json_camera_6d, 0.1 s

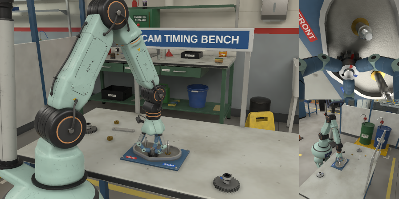R 15 214 1177, 0 95 30, 97 -7 22, 23, tips 0 -20 131, 17 10 131, -17 10 131. Base. Camera 581, -2 -96 -29
{"arm": {"position": [0.015, 0.214, 1.177], "rotation": [-0.232, -0.290, 0.928, 0.973, -0.074, 0.220], "gripper": 0.023, "thumb": [0.000, -0.020, 0.131], "index": [0.017, 0.010, 0.131], "middle": [-0.017, 0.010, 0.131]}, "base": [0.000, 0.000, 0.000]}

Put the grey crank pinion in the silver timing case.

{"arm": {"position": [0.015, 0.214, 1.177], "rotation": [-0.232, -0.290, 0.928, 0.973, -0.074, 0.220], "gripper": 0.029, "thumb": [0.000, -0.024, 0.131], "index": [0.020, 0.012, 0.131], "middle": [-0.021, 0.012, 0.131]}, "base": [0.000, 0.000, 0.000]}
